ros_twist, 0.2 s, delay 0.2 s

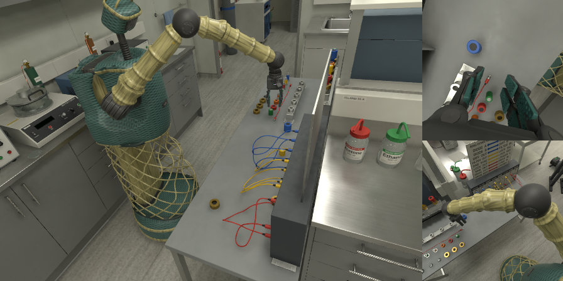R 803 123 150, 0 -3 -100, -100 -8 0, 46. Camera 915 -1163 875, -30 74 -60, 95 28 -12

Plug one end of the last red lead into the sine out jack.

twist: {linear: {x: 0.000, y: 0.114, z: -0.112}, angular: {x: 0.01, y: 0.02, z: -0.35}}
gripper: {position: 0.046}
